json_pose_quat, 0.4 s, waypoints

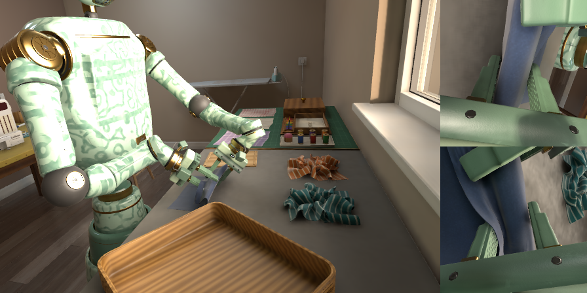R 384 -13 49, 74 26 -62, 64 0 76, 36. L 375 46 35, -62 -26 -74, -76 0 64, 34. Base. Camera 670 -792 454, -28 90 -33, 96 27 -8
{"right": {"position": [0.384, -0.013, 0.049], "rotation": [0.213, 0.596, 0.676, 0.378], "gripper": 0.036}, "left": {"position": [0.375, 0.046, 0.035], "rotation": [0.326, 0.690, -0.627, -0.155], "gripper": 0.034}, "base": [0.000, 0.000, 0.000]}

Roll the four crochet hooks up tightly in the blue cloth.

{"right": {"gripper": 0.035}, "left": {"position": [0.379, 0.046, 0.043], "rotation": [0.327, 0.693, -0.624, -0.153]}}
